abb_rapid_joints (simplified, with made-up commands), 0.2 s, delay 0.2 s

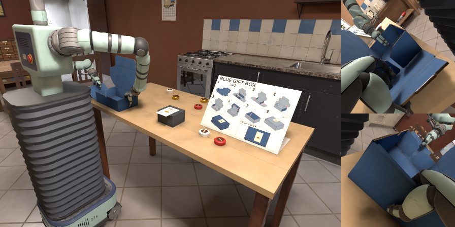R joints 80 48 -125 91 9 24 42, 390 -136 26, 0 14 -99, -2 99 14, 4, tips 11 29 104, 15 45 105, 4 46 105. L joints 16 48 -25 100 112 -82 -43, 374 213 67, 1 -12 -99, -4 99 -12, 29, tips 13 -11 91, 13 -67 92, 5 -37 62. Torso joints 327. Base. Camera -392 -1217 545, 68 61 -41, 67 -74 1
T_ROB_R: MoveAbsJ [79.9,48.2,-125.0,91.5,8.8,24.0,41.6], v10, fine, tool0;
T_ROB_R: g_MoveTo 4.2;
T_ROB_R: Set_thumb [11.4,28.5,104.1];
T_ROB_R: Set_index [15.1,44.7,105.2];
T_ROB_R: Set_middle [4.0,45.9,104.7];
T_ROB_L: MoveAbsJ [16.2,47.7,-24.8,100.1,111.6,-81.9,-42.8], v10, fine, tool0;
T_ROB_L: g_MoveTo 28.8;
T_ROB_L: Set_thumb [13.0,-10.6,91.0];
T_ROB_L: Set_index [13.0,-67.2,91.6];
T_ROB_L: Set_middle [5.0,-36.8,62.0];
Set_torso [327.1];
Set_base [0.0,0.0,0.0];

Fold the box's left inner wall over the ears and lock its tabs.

T_ROB_R: MoveAbsJ [79.4,47.8,-124.8,90.8,8.7,24.2,41.3], v20, fine, tool0;
T_ROB_R: g_MoveTo 0.0;
T_ROB_R: Set_thumb [12.8,46.4,97.8];
T_ROB_R: Set_index [16.2,34.1,100.7];
T_ROB_R: Set_middle [4.1,41.9,102.7];
T_ROB_L: MoveAbsJ [23.2,46.5,-29.3,108.0,107.7,-81.8,-27.6], v300, fine, tool0;
T_ROB_L: g_MoveTo 27.9;
T_ROB_L: Set_thumb [12.0,-11.0,90.8];
T_ROB_L: Set_index [12.9,-67.4,91.6];
T_ROB_L: Set_middle [5.1,-37.0,61.9];
Set_base [0.0,0.1,0.0];
